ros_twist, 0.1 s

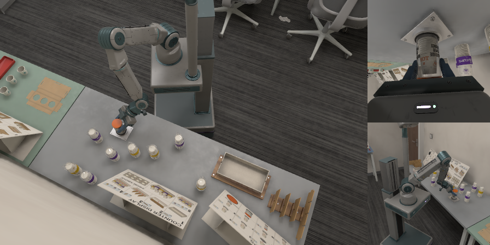R 357 433 76, 71 34 -62, -43 90 0, 55. Base. Camera -50 1038 1443, 2 -41 -91, -100 3 -4

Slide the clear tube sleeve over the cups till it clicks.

twist: {linear: {x: 0.000, y: 0.001, z: -0.021}, angular: {x: 0.00, y: 0.00, z: 0.00}}
gripper: {position: 0.044}
cmd_vel: {linear: {x: 0.000, y: 0.000}, angular: {z: 0.00}}
